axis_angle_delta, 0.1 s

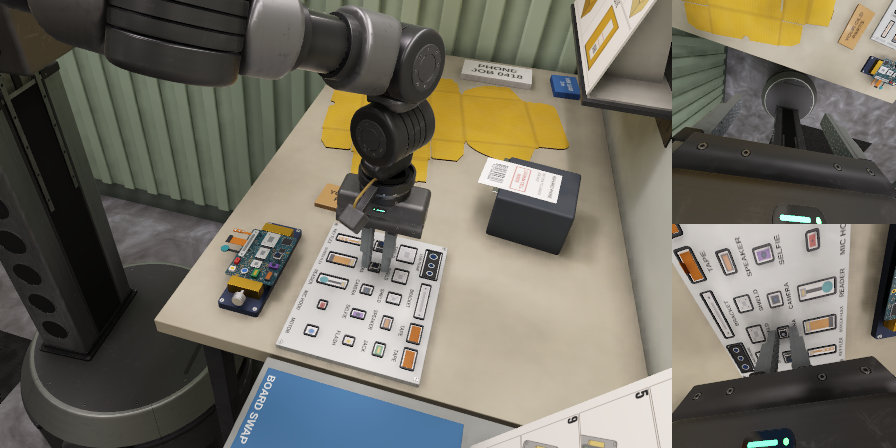R 599 -187 23, 0 0 -100, -100 8 0, 16. L 362 137 308, 0 0 -100, 0 -100 0, 110. Base. Camera 637 -710 530, -14 75 -65, 98 21 4

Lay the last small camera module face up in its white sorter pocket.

right position: -0.1 0.0 0.2; gripper: 2.5
left position: 0.0 0.0 0.0
base: 0.0 0.0 0.0
